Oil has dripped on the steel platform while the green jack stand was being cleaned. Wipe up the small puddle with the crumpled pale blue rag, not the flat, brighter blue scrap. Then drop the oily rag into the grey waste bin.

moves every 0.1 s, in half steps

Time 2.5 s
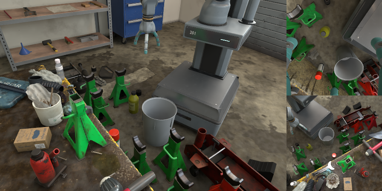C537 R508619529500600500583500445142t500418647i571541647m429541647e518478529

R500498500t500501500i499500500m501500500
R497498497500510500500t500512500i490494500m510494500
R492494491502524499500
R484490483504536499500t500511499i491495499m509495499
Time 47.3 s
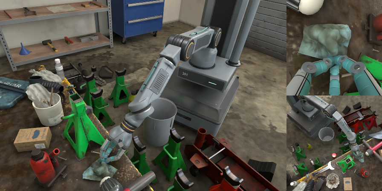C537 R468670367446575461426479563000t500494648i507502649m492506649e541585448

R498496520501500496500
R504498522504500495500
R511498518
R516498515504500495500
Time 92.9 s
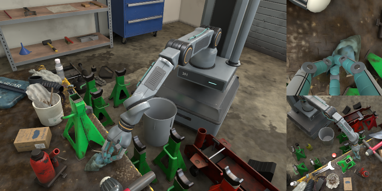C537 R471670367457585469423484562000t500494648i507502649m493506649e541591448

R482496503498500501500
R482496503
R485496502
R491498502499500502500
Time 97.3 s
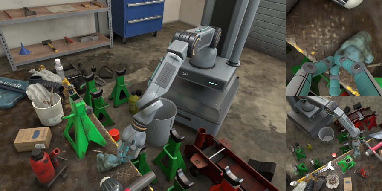C537 R486670369464589474422486561000t500494648i507502649m493506649e546580446

R493496517502500499500
R489496522
R488498526503500497500
R488498526
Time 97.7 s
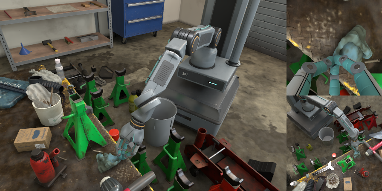C537 R485670372465590475422486561000t500494648i507502649m493506649e545579447

R489498522501500496500
R493498517
hold
R504496501
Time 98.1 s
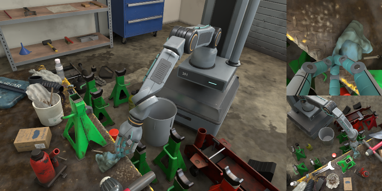C537 R484670375466591475421487561000t500494648i507502649m493506649e544577449

R510496495
R515496490
R518498489
R519498487
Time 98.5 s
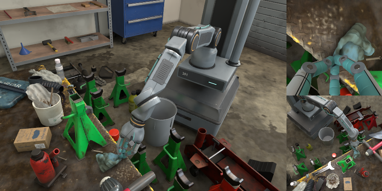C537 R486670373466591475421487560000t500494648i507502649m493506649e545577448

R515498490
R512496493
hold
hold
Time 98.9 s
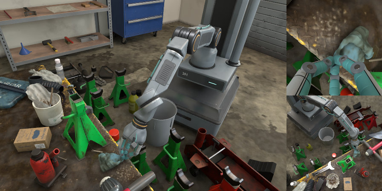C537 R488670372466591475421487561000t500494648i507502649m493506649e546577447

hold
hold
R502498499
R507498498
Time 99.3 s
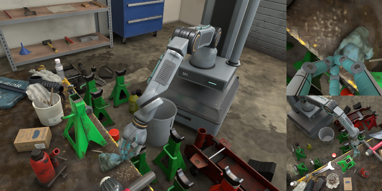C537 R488670372466591475421487561000t500494648i507502649m493506649e546577447

R511498497
R513498498501500498500
R516496496
R516496496
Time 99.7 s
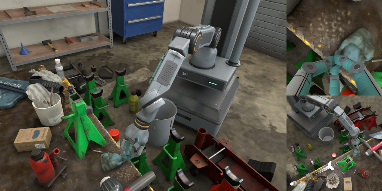C537 R490670371467591475421488560000t500494648i507502649m493506649e547577447

R514496496
R511498499
R504498501502500499500
R501498504
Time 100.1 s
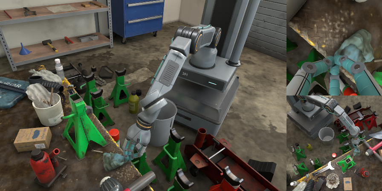C537 R492670371467591476421487560000t500494648i507502649m493506649e548576446

R495498509
R490498514
R487496517
R486496521
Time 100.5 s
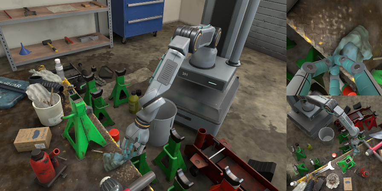C537 R490670373467591476421487560000t500494648i507502649m493506649e547576447

R486496519
R486498519
R490498514
R493498510
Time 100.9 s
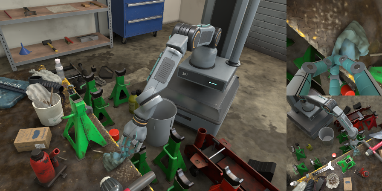C537 R488670376467591476421487560000t500494648i507502649m493506649e546574448

R499498504
R503498497
R511496491
R517496486
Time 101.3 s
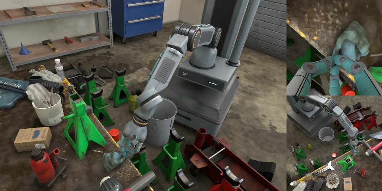C537 R489670375467592476421487560000t500494648i507502649m493506649e546574448

R520496483
R520498481
R517498484
R512498489
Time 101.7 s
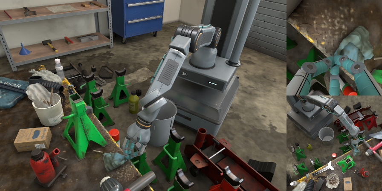C537 R492670372467591476421487560000t500494648i507502649m493506649e548575447

R505498497
R499498502
R495498509
R490498512
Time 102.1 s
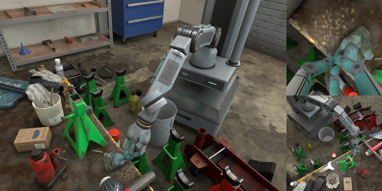C537 R492670372467591476421487560000t500494648i507502649m493506649e548575446

R487498517
R486498519
R486496521
R486496519
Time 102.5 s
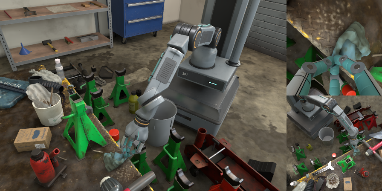C537 R490670375467591476421487560000t500494648i507502649m493506649e547574448

R489496516
hold
R499496502
R503498497
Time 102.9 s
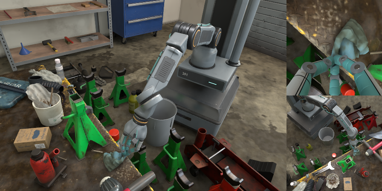C537 R489670377467591476421487560000t500494648i507502649m493506649e546573449

R509498490
R515498486
R520498481
R520498481
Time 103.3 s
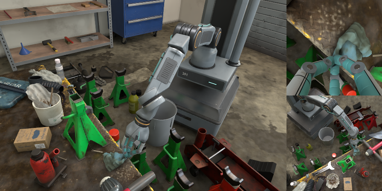C537 R491670374467591476421487560000t500494648i507502649m493506649e547574448

R517498484
R512496489
R506496495
R499498502
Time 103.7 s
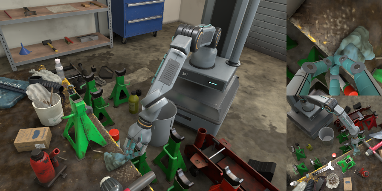C537 R493670372467591476421487560000t500494648i507502649m493506649e549574446

R493498508
R490498514
R487496517
R486496519
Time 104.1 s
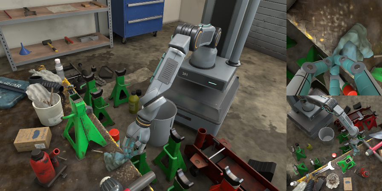C537 R491670374467591476421487560000t500494648i507502649m493506649e548574447

R486496519
R489498517
R490498514
R493498510
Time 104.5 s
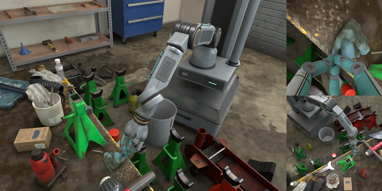C537 R489670377467591476421487560000t500494648i507502649m493506649e546572449

R499498504
R502498499
R509498490
R515498486
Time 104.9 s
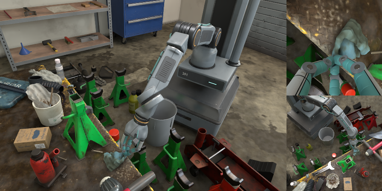C537 R490670376467591476421487560000t500494648i507502649m493506649e546572449

R518498480
R518498480
R516496482
R512496487
